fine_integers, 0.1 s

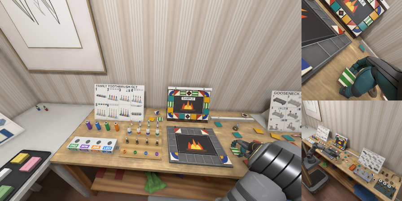R 405 -338 15, 2 0 -100, 100 -2 2, 46, tips 13 11 105, 17 69 105, 3 69 105. Base. Camera 28 164 616, 83 6 -55, 7 -100 0
40540,-33772,1507,22365,21853,192,4574,1283,1055,10466,1725,6902,10540,319,6875,10529,0,0,0

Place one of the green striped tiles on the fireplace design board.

40509,-33779,1335,22344,21857,201,3893,1285,1423,10465,1725,6417,10540,319,6392,10529,-3,-1,3
